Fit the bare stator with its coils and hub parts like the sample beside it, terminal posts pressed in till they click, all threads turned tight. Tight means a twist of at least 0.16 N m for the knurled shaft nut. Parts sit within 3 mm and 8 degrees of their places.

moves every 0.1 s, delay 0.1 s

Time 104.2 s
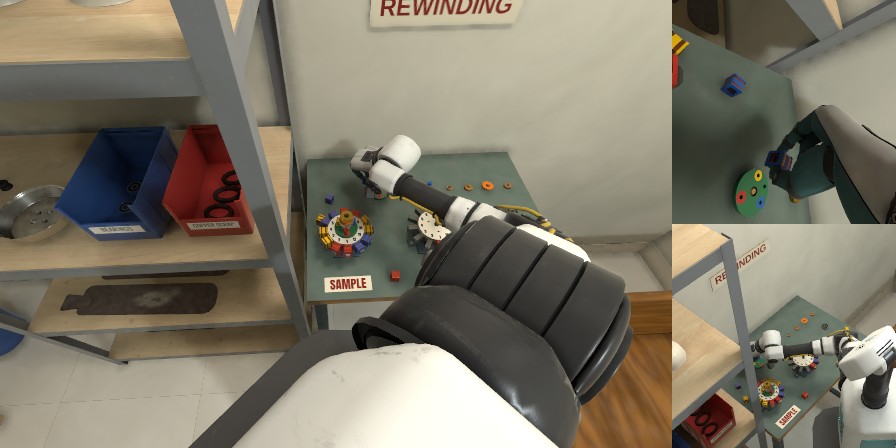C556 R523666399523594526426500567007t515531624i516562625m506544564r490541557l478541552e573605306 E455555

R510494479500526500500m500501498r499502499l500501499
R512494477500529500500
R514494476500532500500
R515495475500533499500
R514496474500533499500
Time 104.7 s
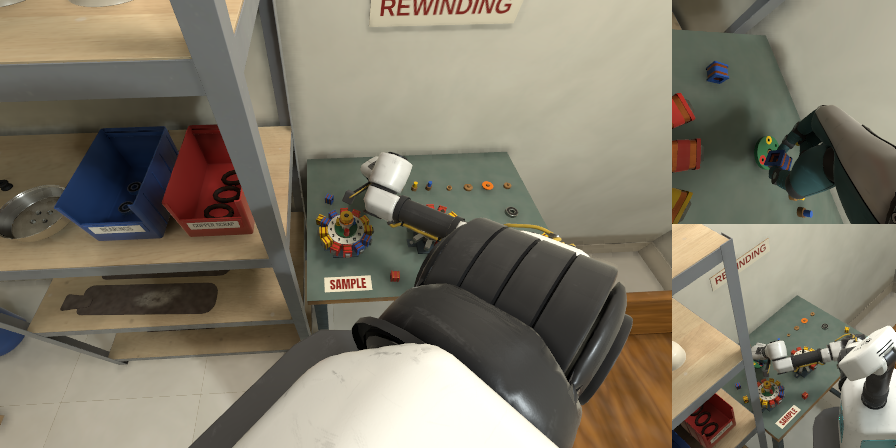C556 R529664389532594513464499593007t516531624i516562625m506545562r490543556l478542551e576607300 E455555

R514497474499533500500
R515497475499533500500
R515498475499533499500
R514498476499532499500
R512498479500527500500
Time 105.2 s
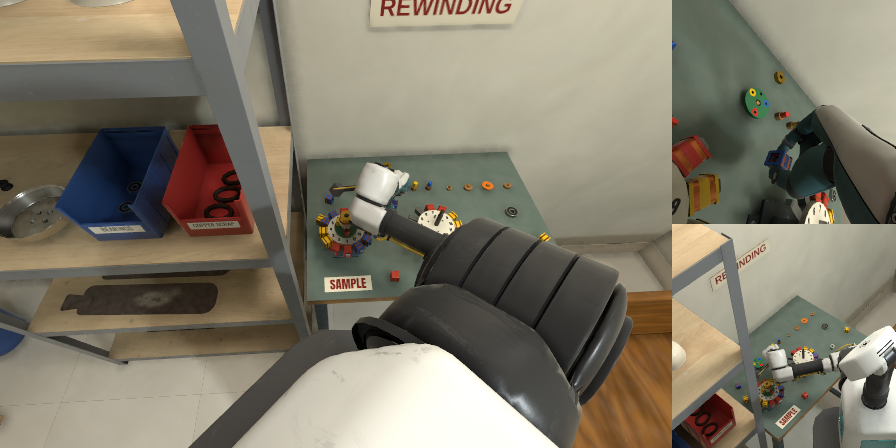C556 R538663373533594491529500596007t516531624i516562625m506545562r490543556l478542551e570615294 E455555

R509499484500520500500
R504500491499511499500
R501499497
hold
hold
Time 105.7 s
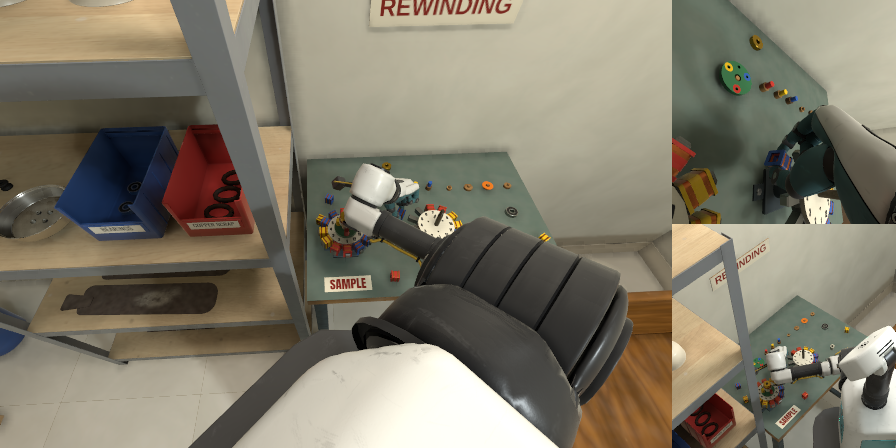C556 R541663369531594484546499589007t516531624i516562625m506545562r490543556l478542551e569616293 E455555

hold
hold
R498499500
hold
R498499500
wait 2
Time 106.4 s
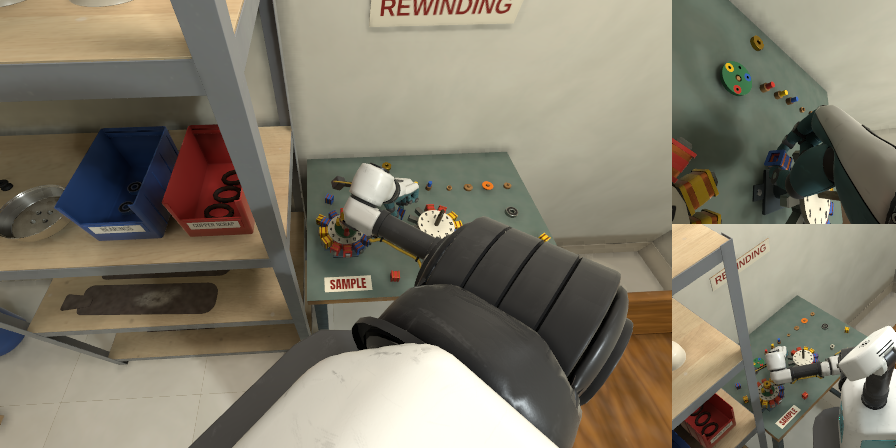C556 R541663369531594484546500589007t516531624i516562625m506545562r490543556l478542551e568617293 E455555

R499499500
R501499498
R504499496501501498500
R507498494
R507498494500500499500
R507498495t502508498i501492498
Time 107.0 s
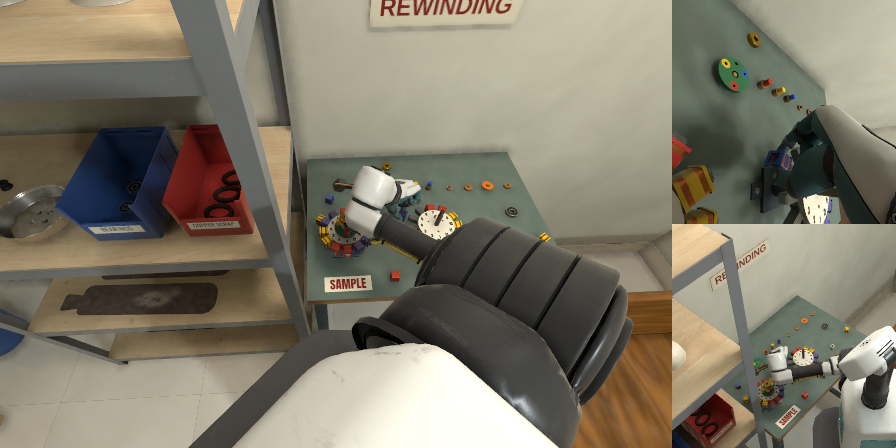C556 R543663367533593485547498588007t516531624i516562625m506545562r490543556l478542551e571615292 E455555

R507499496t500501500i500499500
R506499496t500498500i500502500
Rt500496500i500504500
Rt500494500i500506500m500499503r500499502l500499501
R498499501i499506500m500499506r501497503l501497503
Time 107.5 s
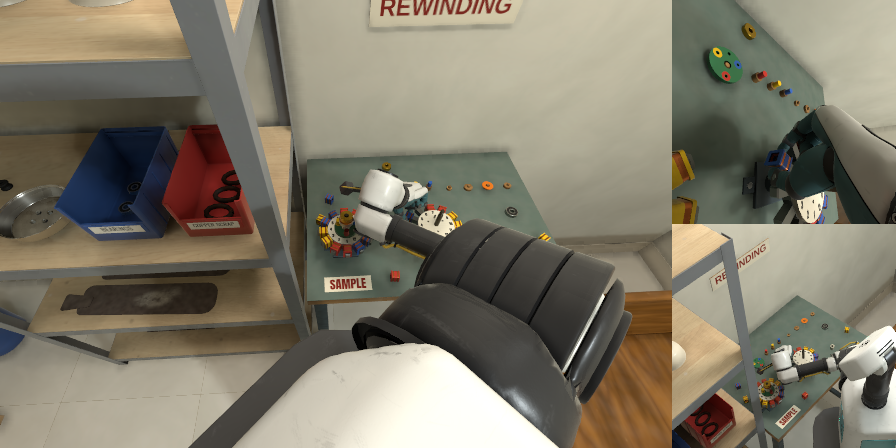C556 R546663365533593485546498589012t516528624i516565625m506545562r490543556l478542551e575612292 E455555

R495499503t499497500i499503500r500498506l500499504
R492499504500500501500m500500506r500499504l501499503
R490499505t499507500i499495500m500500507r500500507l501499506
R490499505499500502500t500506500l501499505
R492499503t500506500i500495500
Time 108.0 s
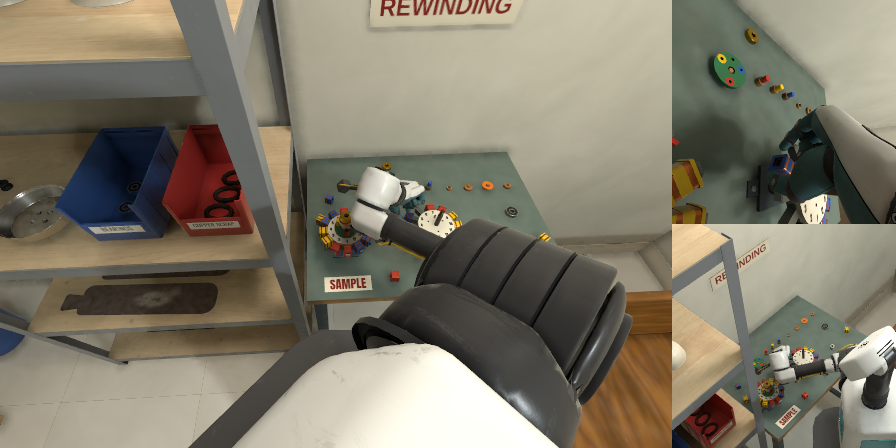C556 R543663367531594485546499589013t515527625i515567626m507544572r490540564l479539557e571615293 E455555

R495498502t500504500i500494500
Rt501504499i501495499
R499499499t500502500i500497500
R500499498t500506498i501494498m500500499r500500499l500500499
R502499498t500499500i500501500m499500500r499500500l500500501
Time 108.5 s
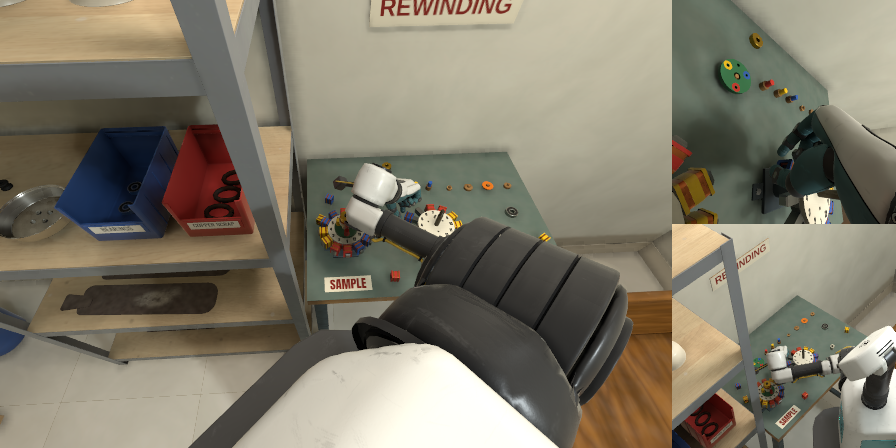C556 R542663368531594484546500589004t515533624i516561625m507544574r490540566l479539560e569616293 E455555

R504498497i500501500r499500500l500500501
R506498496t500497501m500500501r500500501l500500501
R508498495
R510499494t500501500
R508499495t500507498i501494498m500500498r500500498l501500498
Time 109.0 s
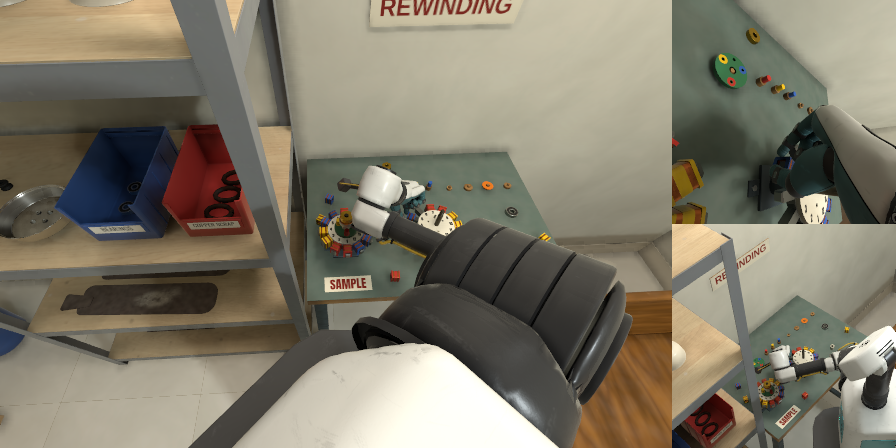C556 R545663367530594484546500589004t515533624i516560625m506544575r490540566l478539560e574612293 E455555

Rt499500500i500500501m500499500r500500499l501500500
R500499499500500500500
Ri499502501m500500501r500500501
hold
R497498501t498499500i499501500
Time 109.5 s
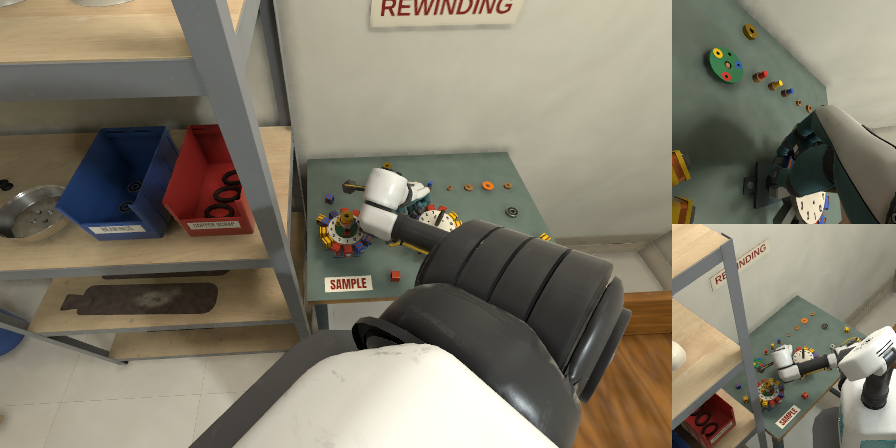C556 R547663366530594484546500589004t516533624i516561626m506543575r490540566l479539560e578609294 E455555

R491497504
R483497513501493501500t498488500i499512499
R478497526502479504500t500489500i500511499
R475498533502470506500t501492500i500508500
R473499532501467507500
